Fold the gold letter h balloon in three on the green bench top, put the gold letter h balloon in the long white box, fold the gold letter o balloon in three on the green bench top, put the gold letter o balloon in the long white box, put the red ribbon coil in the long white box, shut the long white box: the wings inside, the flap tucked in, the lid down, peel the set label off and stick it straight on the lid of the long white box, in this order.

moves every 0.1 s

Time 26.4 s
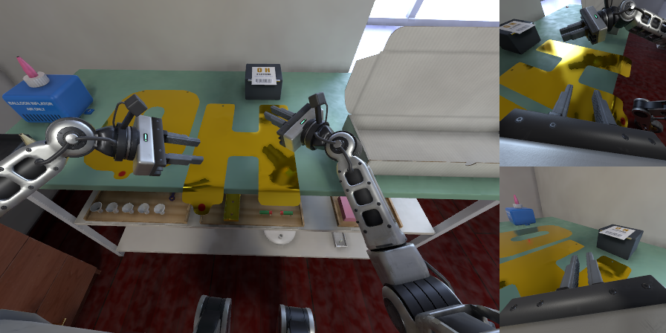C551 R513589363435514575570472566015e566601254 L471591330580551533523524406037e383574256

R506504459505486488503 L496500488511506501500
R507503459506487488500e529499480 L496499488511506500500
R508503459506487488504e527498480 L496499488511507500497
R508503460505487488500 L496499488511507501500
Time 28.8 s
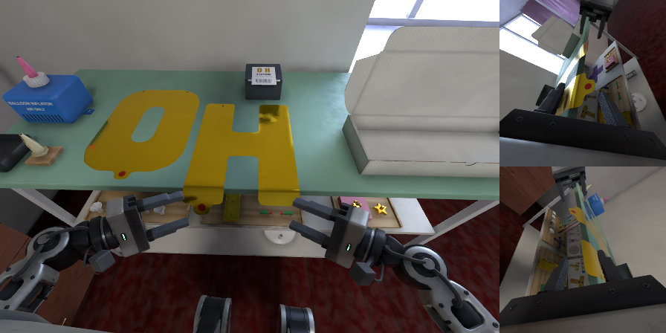C551 R521606299418518554502406534054e591593201 L464607302589517542498594466075e401588209

R495502504 L505504503
R491502506 L509503506
R488501509 L513502508
R485500513 L517501510
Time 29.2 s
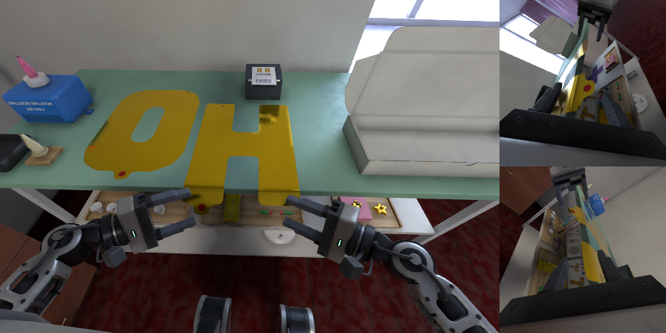C551 R518607302418518554502406534054e589596205 L468608305589517542498594466075e402590212

R482500514 L519501512
R481500514 L520500513
R482499513500500499486 L519500512500500500482
R489499508 L511498507
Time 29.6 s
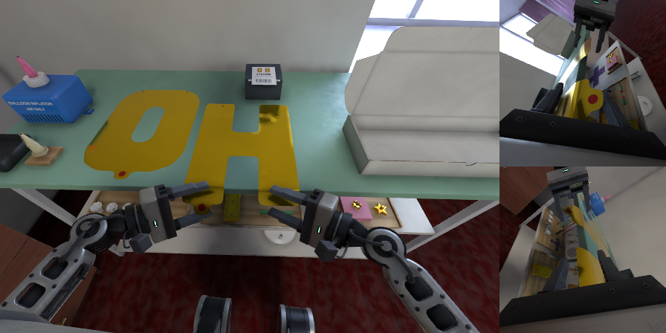C551 R511606307418518554502406534054e585600213 L476608309589517542498594466070e404594219

R497499503500500500478 L503497502500500500481
R500498500 L500496500
R501498500500500500487 L500496500500500500481
R501498500 L500496500
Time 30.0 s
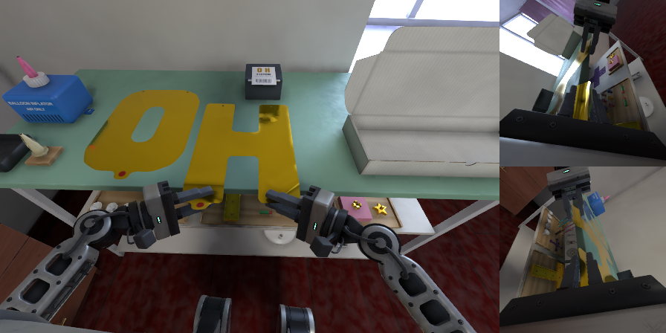C551 R509606309418518554501406534014e584600214 L478607311589517542498594466019e404594220

R500498500500500500486 L499496500500500500481
R500498500 L499496500
R500498500 L500497499
hold
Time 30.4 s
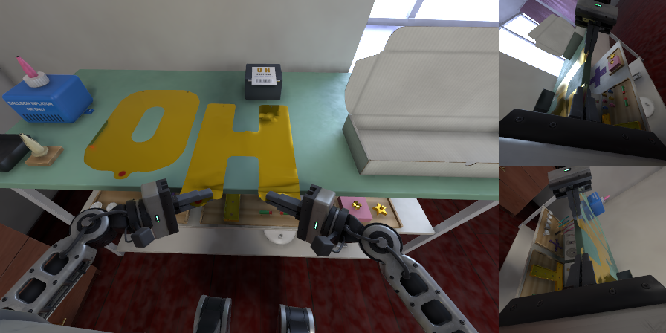C551 R509605309418518554502406534001e585600214 L478605311589517542498594466002e403594220

hold
hold
R499491498493500501500 L500491499492500500500
R499481496485500501500 L500481497485500500500
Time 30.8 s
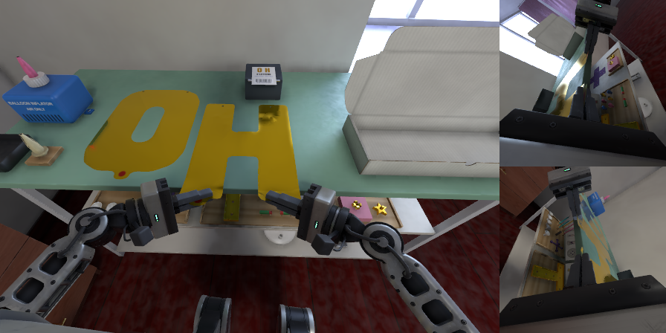C551 R509603309417520553502408538001e585600215 L478603310589519541498592461002e401593221

R500478497482500500500 L500478497483500501500
R500478498482500500500e498503517 L500478498483500501500
R500477500483500501500 L500477500483500500500
R500477501483500501500 L500477501482500500500
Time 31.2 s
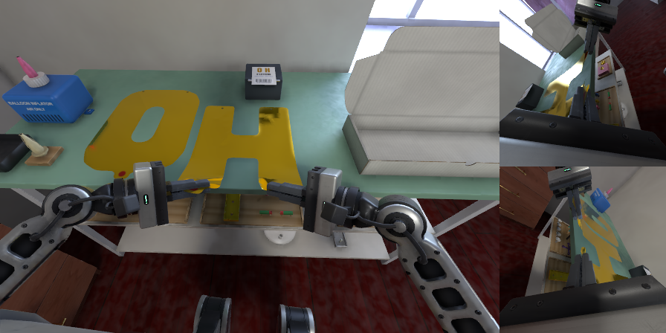C551 R509593308417533546503421561001e585601222 L478593310589531535497579439002e391586230

R500476502482500501500 L500476501482500500500
R500475502482500501500 L500475501483500500500e491491527
R500473501482500501500 L500473501483500501500
R500471501483500500500 L500471502482500501500
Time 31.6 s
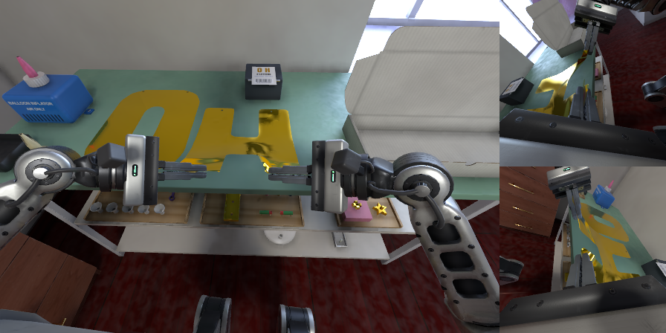C551 R509583308417541537504438578001e586599238 L478583310588539527496563422002e386581243

R500468502483500500500 L500468502482500500500
R499466502483500501500e494486544 L500465501483499500500
R499462501484500501500e493483544 L501463501484500500500
R500459501484500501500e494478545 L501459501484500500500
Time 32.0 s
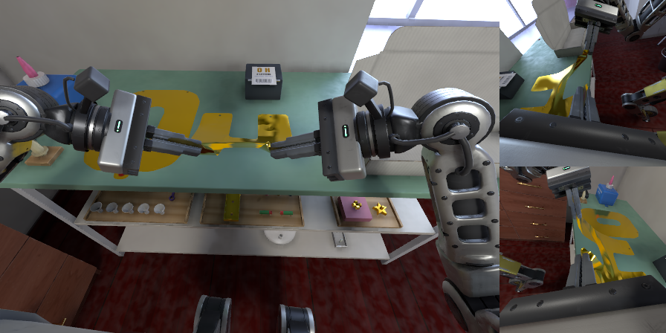C551 R509569309417549525504460592001e584593257 L478569310587546516495540409002e384573258

R501456503485500501500e494473544 L500456502485500500500
R500455505486500501500e492469542 L500455504486500500500
R500457509486500501500e491466539 L501457510486500500500
R500461516486500501500 L501461517486500500500
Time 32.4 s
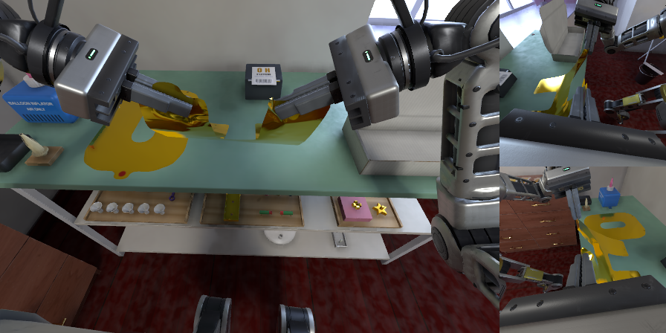C550 R509547311416553512505484599001e581579276 L478547313587550503495515401002e387565276

R501474527487500501500 L501473527487500500500
R501489536488500500500e501473518 L501488536488500500500
R501504541491500500500e502480512 L502504541491499500500
R502514543493501501500 L502515542494499500500
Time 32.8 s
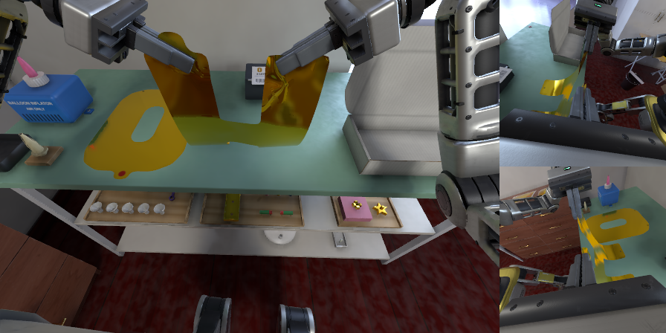C551 R510541326416554502504503600001e580567286 L479541328586550494495497400002e396560289

R501523541 L501522540497500500500
R501528538 L501527538
R501533535502501500500 L501532535501499500500
R501533531503500499500 L501533531503499500500
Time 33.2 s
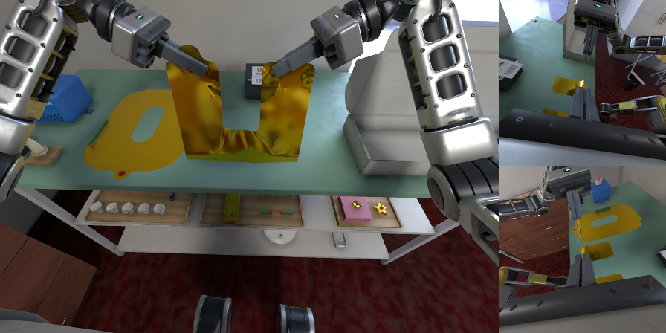C551 R510552343415552501504506600001e577566288 L480552344586550492494494400002e403562294

R501522519 L500521519
R501507506501501500500
R500500500501501500500
hold
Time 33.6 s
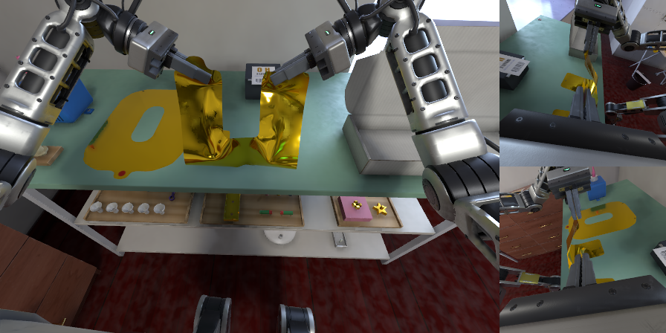C550 R511557348415553502505503600001e576566288 L480557349587550494495496400002e405564295

hold
L500500500
hold
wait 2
R501513515504500500500 L501512515504500500500
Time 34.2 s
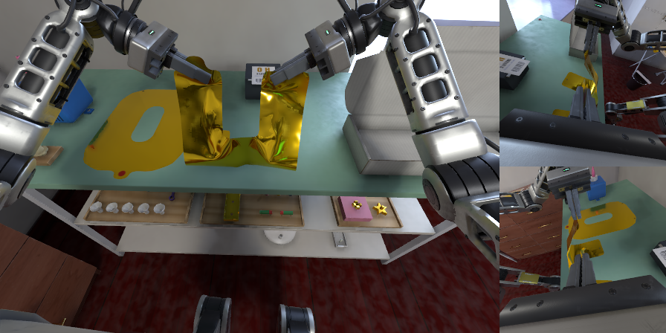C550 R511558348415553503505502600001e576566288 L480558350587550494495498400002e405564295

R501525529508500500500 L501524529508500500500
R501531531511500500500 L501531531511500500500
R501532525514500499500 L501533526514499500500
R501533515516501499500 L500534515516499500500
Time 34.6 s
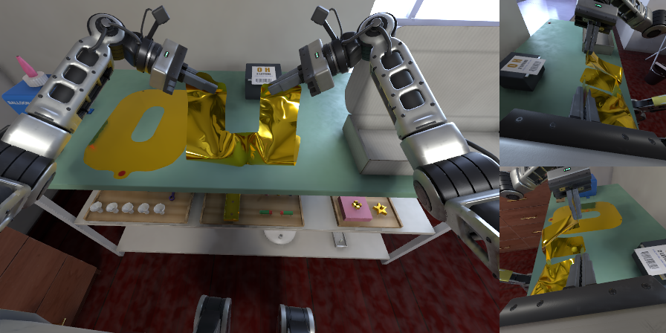C551 R511572360416552512504484599001e573567288 L481572362587549504495516401002e410567296

R500531505516501499500e501524485 L500530505516500500500
R500518500510500500500 L500517500510500500500
R500505500503500500500 L500506499
hold
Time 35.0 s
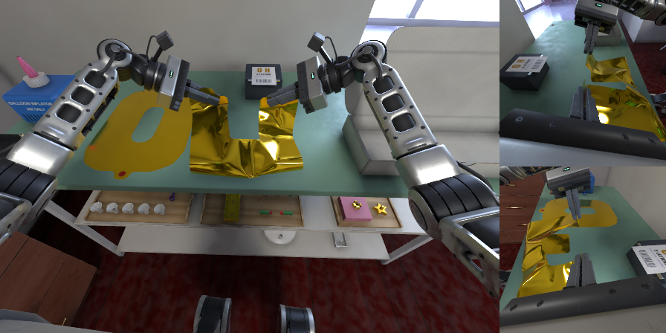C551 R511579361416551518504473596001e573574284 L481579363587549510495528404002e409572292

hold
L500499500
hold
hold
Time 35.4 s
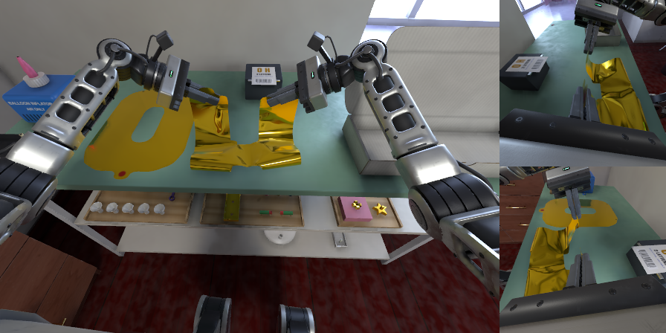C551 R511579361416551518504473596001e573574284 L481579363587549509495527404002e409572292

hold
hold
hold
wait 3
R500506485501500500500 L499504483501500499500
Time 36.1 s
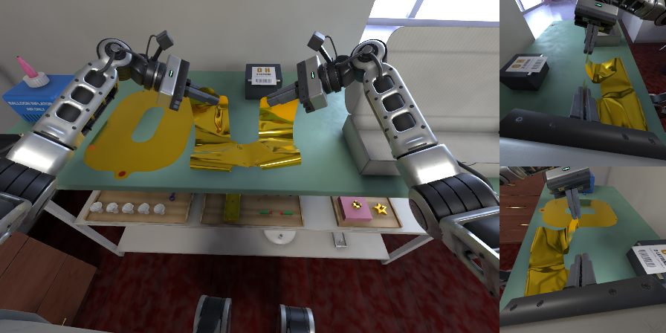C551 R511579361416551518505473596001e573574284 L481579363587549509495527404002e409572292

R499511470503500500500 L498507466503500499500
R499511467508500500500 L498507464509500500500e478517467
R499510471514499500500 L499508468514500500500
R499514472516499500500 L500512470516500499500
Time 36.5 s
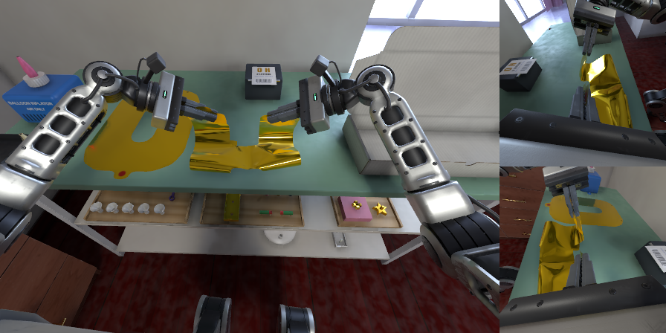C551 R511583348416549525504461592001e579585272 L480582348587546516496540408002e399578278

R498516471516500500500 L500516470516501499500
R499518470516500499500e508523460 L499521470515501499500
R499518472514499499500e505519462 L499522473514500499500
R499511484508499500500 L500514483508500500500
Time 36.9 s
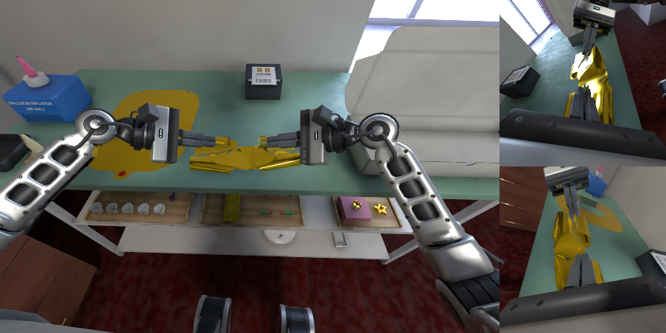C550 R510591335417543536503440580001e583595255 L479590335588540526496560420002e393583261

R500503495 L500505495
R500501500
hold
hold
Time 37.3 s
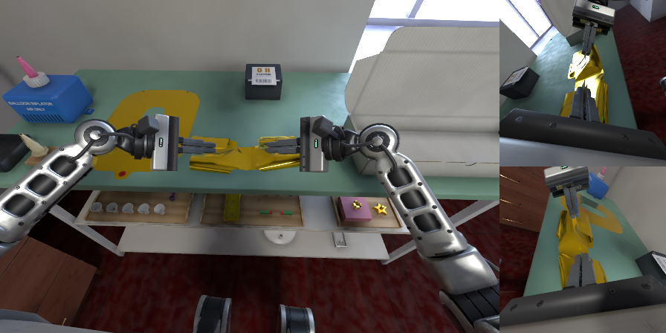C551 R510592334417542536503438579001e583596253 L479592334588540526496561421002e392583260

hold
hold
R499503494498495500500 L500504492499501500500
R499507487496491500500 L500507484497502500500
R500509483496493500500 L500508481495501500500
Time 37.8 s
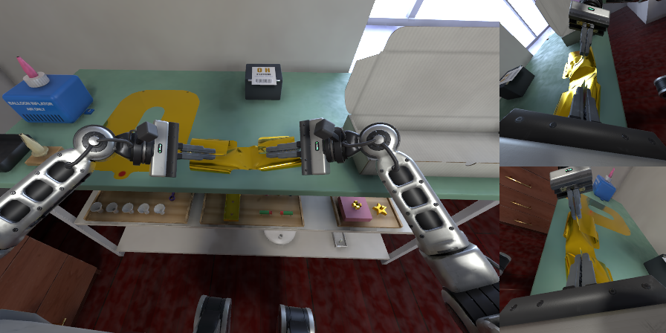C551 R510593331415543529498441581001e584595253 L479593330588540524495560420002e391583258

R500507483496496500511 L500506482495500500511
R502501488494498500500 L498502488494500500500
R504496495493500499512 L496497495493500500512
R506493499492500499500 L494493499492500501500
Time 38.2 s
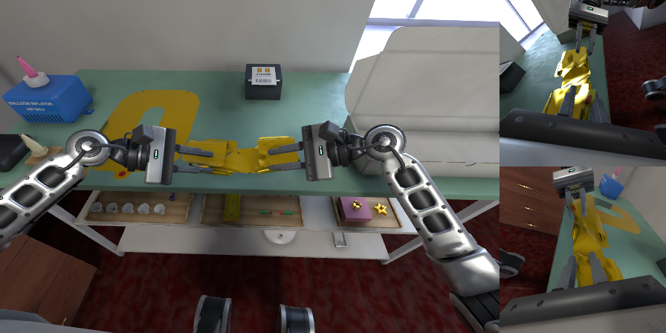C551 R511594326414546522495449586024e586595252 L478594325588543520495550414025e388581255

R506491500491500499506 L493491500491501501506
R508489503488500499500 L492489503488501500500
R509488505486500499506 L491487505486500501506
R508488508485500498500 L492488508485499502500
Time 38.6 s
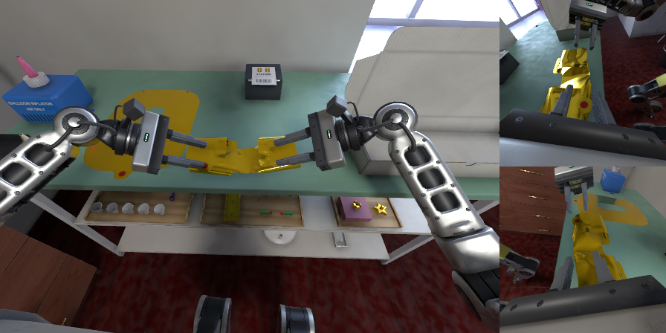C551 R515589327415550513494467594036e588590258 L474589326587548511494533406037e387577260

R505490510485500496506 L495490510485499503506
R500494514485501494500 L499494513485500505500
R496499516485501493505 L503499516485500507505
R494502518486501492500 L506502518486499508500
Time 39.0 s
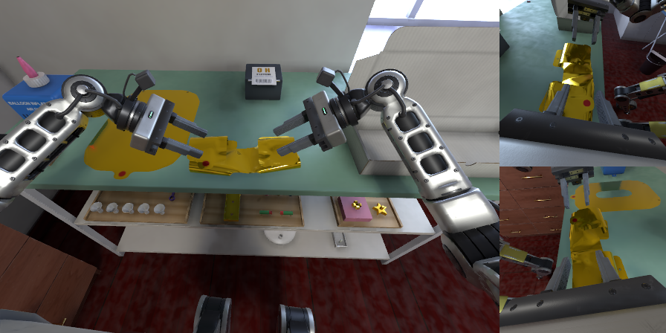C551 R515587333419558502494487599047e585583270 L474587332583555501493512401048e391574272

R494503517488501492500 L506503517487499508500
R496501510493501494500 L504502511492499505500
L501500504498499502500
R500500500500500500500
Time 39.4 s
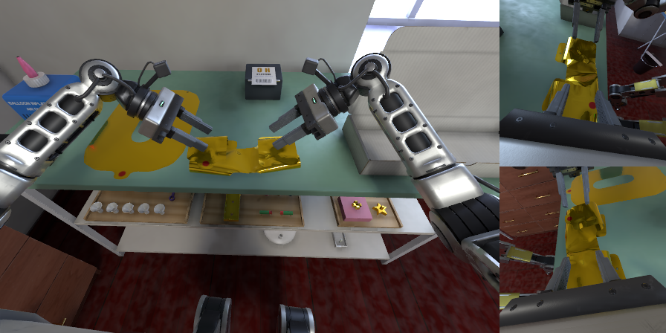C551 R513587337424565495494500600047e581578278 L476587337579561494493499400048e396573280

hold
hold
R505503500500503500505 L496504501500500500507
R510507501500505500509 L492508502500499500513
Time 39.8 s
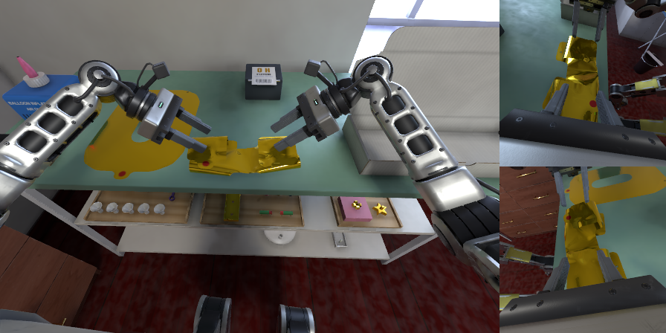C551 R515589338424564498497500600056e582578277 L475589337579562495494500400061e396573280

R512509502500505500500 L490509503
R511509502500505500500 L490509504
R509512502500505500500e503508491 L493512503
R506516501500503500500e500509492 L495515502500499500500
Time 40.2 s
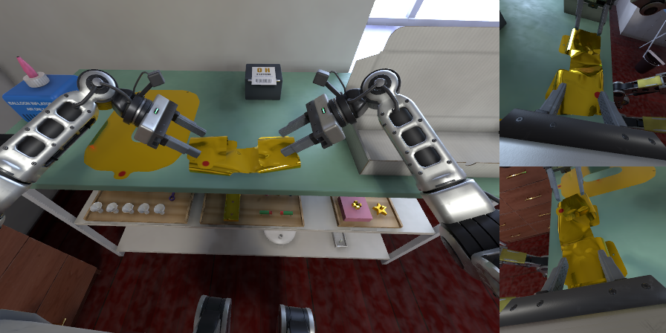C551 R519593338423564503504500600056e585581273 L471593338579561496495500400061e395574278

R502518500 L498518501
R501520500 L499520500500500500503
R500521500 L500521499
R500519500 L500519500
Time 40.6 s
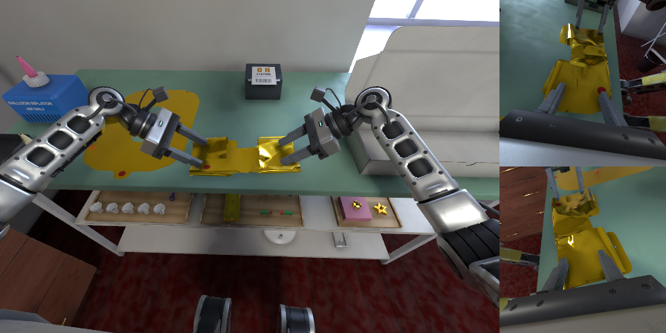C551 R519602338423564503504500600056e584584270 L470602338579561496495500400064e395576276

R500511500 L500512500500500500497
R500502500 L500502500
R499491500 L500489500
R497479500 L503478500
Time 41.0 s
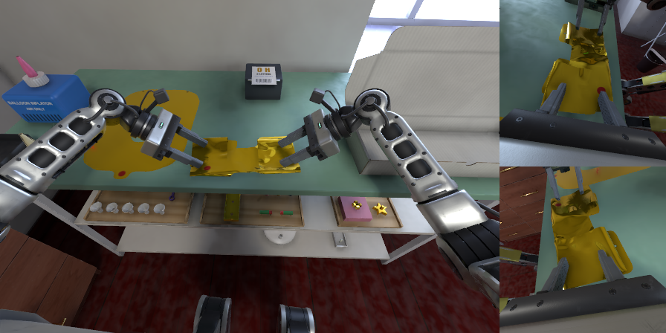C551 R519601338423564503504500600056e584584270 L471600338579561496495500400061e396576276

R488470500 L512471500
R481472500 L519473499
R485483501 L514483500500500500503
L505494500
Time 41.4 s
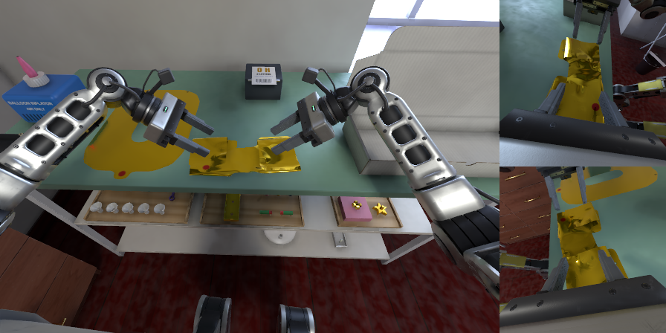C551 R513591339424564503504500600056e582581274 L476591338579562496495500400064e397574280

hold
hold
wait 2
R499501500500500500507 L501501500500500500510
R496505500 L504505501
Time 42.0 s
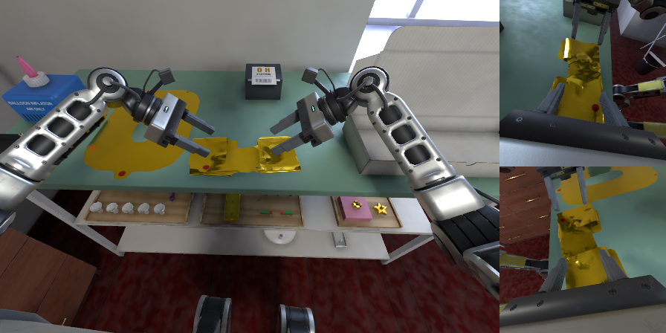C551 R513592339424564503504500600063e582581275 L477592338579561496495500400074e397574280

R493510500500500500506 L507511502500500500514
R493515500 L507515502
R496518501 L505518501
R498522501e494509494 L502522500
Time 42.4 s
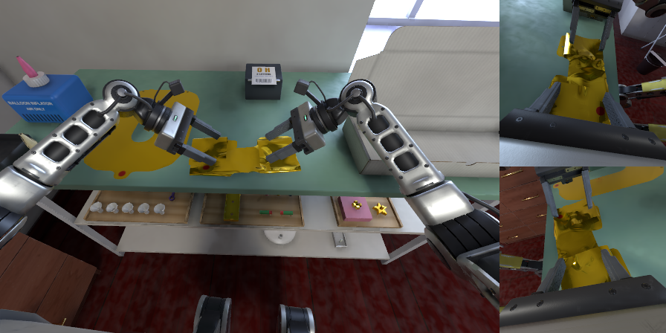C551 R510599339424564503504500600067e580583274 L480599339579561496495500400080e399577280

R499523500 L500523500
R500515500 L500515500
R500505498 L500505498
R500502489 L500501491
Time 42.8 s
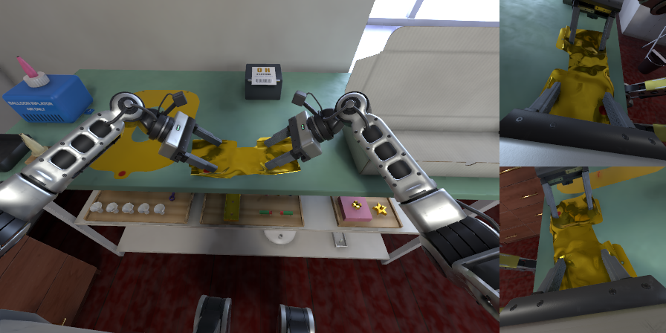C550 R510603339423564503504500600067e579585272 L479604338579561496495500400080e400579279

R500502480 L500501483
R500502475 L499501478
R500502474 L499501478
R499502474 L499501479
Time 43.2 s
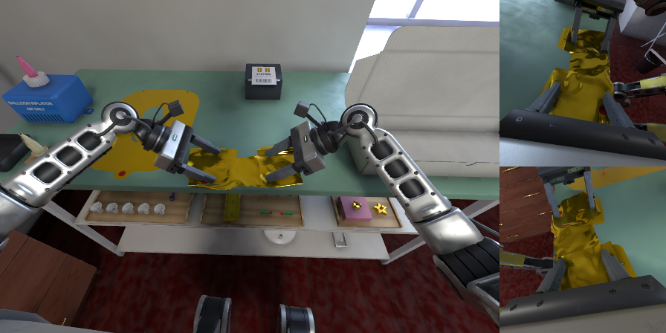C550 R510603328423564504505500600067e583588265 L479604329579561496495500400080e395578273

R499502474 L499501478
R499502474 L499501478e491500484
R499502476 L499501480
R500502485 L499501487
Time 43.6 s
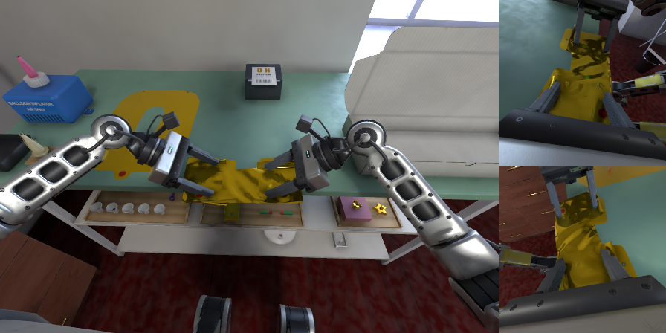C550 R509604319423564504505499600067e587591258 L479604321579561496495500400080e391578267

hold
hold
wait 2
L500500500
L500493500
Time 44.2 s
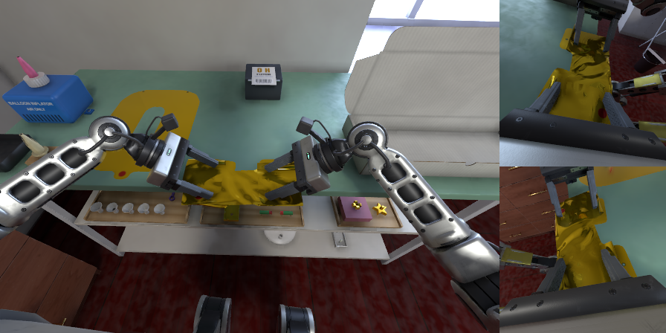C550 R509604317423564504504499600067e588591257 L479604320579561496495500400080e390578266

L500485500
L500481500
L499483500501500500492
L496488498507500499500
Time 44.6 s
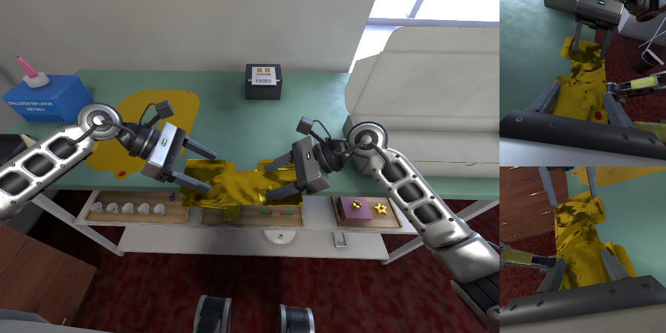C551 R509604317423564504504499600067e588591257 L478597320579561496495501400080e389576268

L492493496514501499484
L490495494517501498500
L490496494517500497476
L490496495517500498500
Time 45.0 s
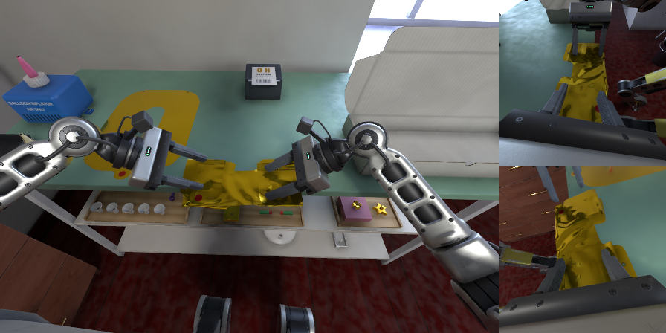C550 R509604317423564504504499600067e588591257 L474594317581557512495527404056e382571259

L490495495517501498491
L490495494517501498500
L491495493517501498492
L491496493516501498500
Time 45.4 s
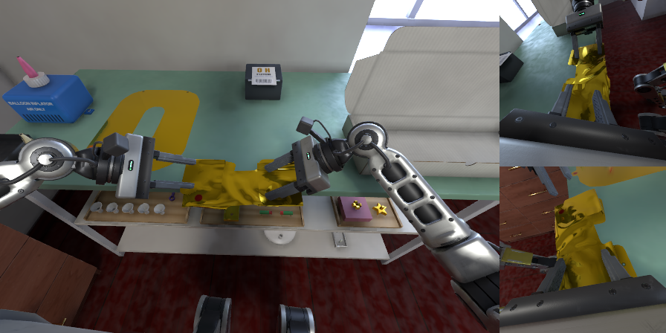C550 R509604317423564504504499600067e588591257 L469592315583550525495552415039e376565248

L491498492516501498500
L491502490517501498500
L492505487517500498505
L492510483517500499500
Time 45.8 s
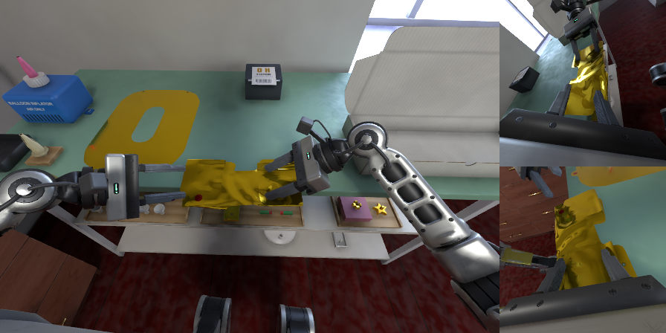C551 R509604317423564504504499600067e588591257 L465593310585539537497572431044e376565234

L493514481517500499506
L493516479517500499500
L495518480517500500509
L501522488517501500500
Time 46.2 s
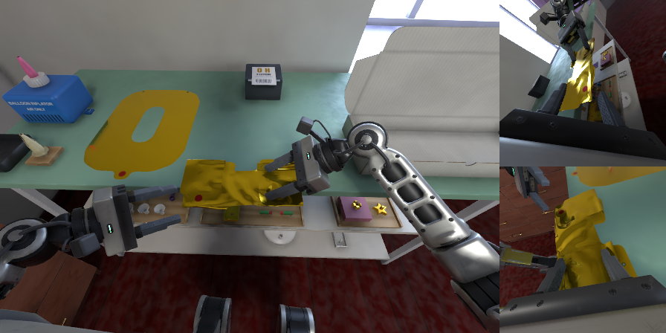C550 R509604318423564504504499600067e588591257 L463600301585527545498588452059e387575211

L507523497516501500500
L514518506511500500500
L519511513506500500500
L520505516
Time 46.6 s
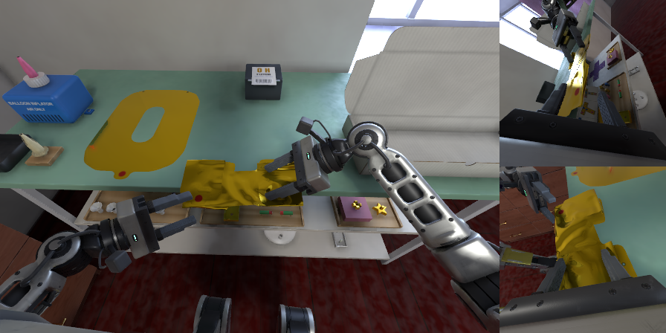C551 R509604317423564504504499600067e588591257 L469607304585519549499594466059e399586209

L520501516
L521500516
L519500515500500500487
L511499510
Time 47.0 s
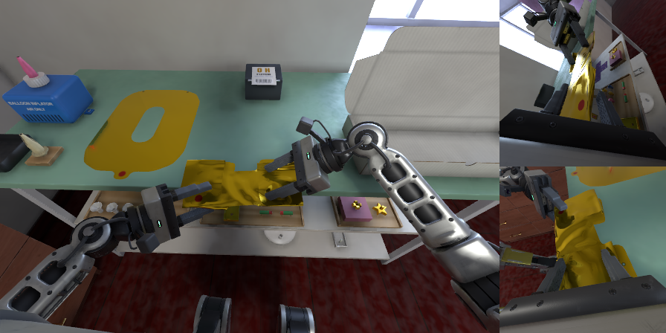C551 R509604317423564504504499600067e588591257 L478607311585519549499594466046e400591219

L504498503500500500477
L500498500
L500497500500500501485
L500497500
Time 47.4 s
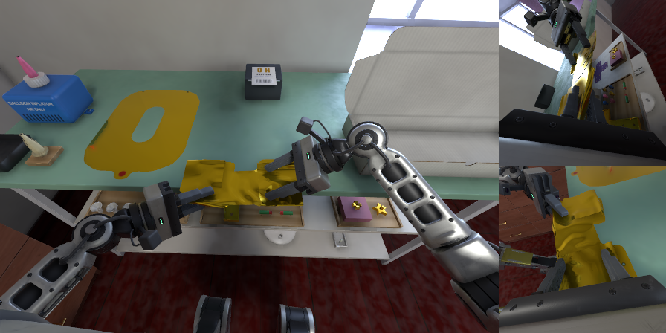C551 R509604317423564504504499600067e588591257 L479606311585520548498594466016e399591220

L500498500500500500492
L500498500500500500492
L500498500
L499498500500500500495
